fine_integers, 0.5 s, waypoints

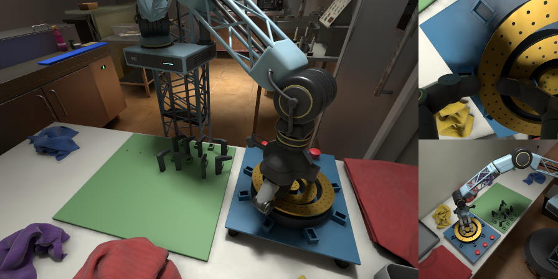R 543 726 101, 7 -1 -100, -94 33 -7, 18, tips 0 -21 157, 30 124 158, 0 20 160, -30 126 155. Camera 889 744 533, -70 -39 -60, -47 88 -3
54302,72642,10126,-17951,25166,-798,1785,0,-2142,15750,3034,12397,15768,0,1973,15965,-3034,12623,15532

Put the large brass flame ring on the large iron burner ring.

54473,72589,9218,-18149,25422,-100,295,0,-344,14591,3034,13119,15048,0,-1076,13945,-3034,12615,15541
